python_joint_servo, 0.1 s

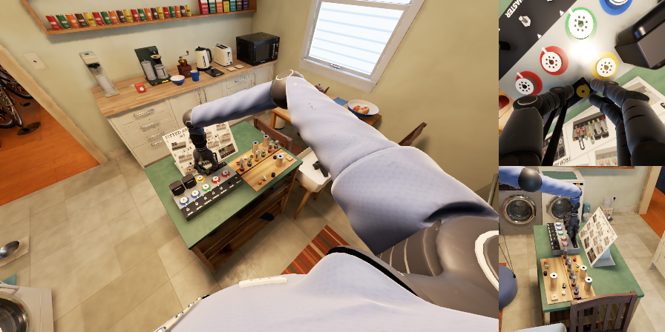R joints 87 12 -112 78 -66 2 86, 837 39 932, 0 0 -100, 33 95 0, 27, tips 0 -26 177, 15 24 178, -15 24 178. Torso joints 902. Base. Head -17 49. Camera 150 -11 1718, 62 -20 -76, -29 -96 1
arm.servo_j([1.518, 0.204, -1.963, 1.358, -1.152, 0.027, 1.502])
arm.gripper.move(0.027)
arm.move_thumb(0.000, -0.026, 0.177)
arm.move_index(0.015, 0.024, 0.178)
arm.move_middle(-0.015, 0.024, 0.178)
torso.move(0.902)
base.move(0.000, 0.000, 0.000)
head.move(-0.294, 0.847)

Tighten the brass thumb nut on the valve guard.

arm.servo_j([1.526, 0.200, -1.983, 1.357, -1.136, 0.040, 1.374])
arm.move_middle(-0.015, 0.023, 0.178)
